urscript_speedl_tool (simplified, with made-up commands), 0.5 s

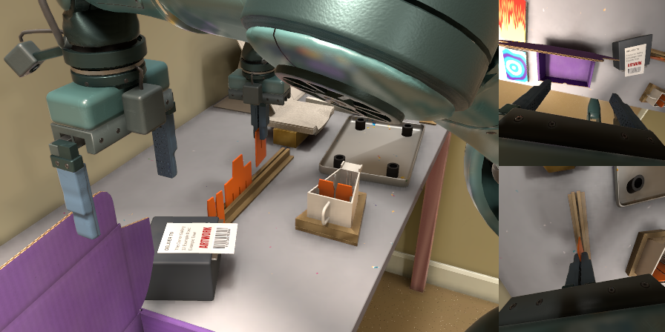R 6 443 936, 0 100 1, 92 1 -38, 2. L -128 268 437, 0 100 0, 47 0 88, 110. Base. Camera 555, -2 48 87, 100 4 0

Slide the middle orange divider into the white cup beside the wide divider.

right: speedl(in_tool([-0.025, 0.053, -0.113, 0.04, 0.05, -0.72]), a=5)
right: rq_move(255)
left: speedl(in_tool([0.000, 0.000, 0.000, 0.00, 0.00, 0.00]), a=5)
left: rq_move(0)
set_base([0.000, 0.000, 0.000])
